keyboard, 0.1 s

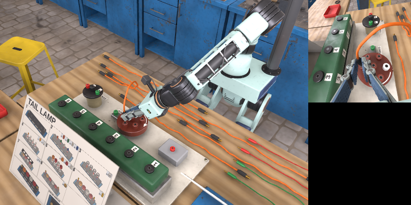R -77 777 770, -64 70 31, 44 0 90, 14. Base. Camera 905, 2 68 73, 100 -2 0

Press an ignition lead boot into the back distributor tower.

> f2 x14
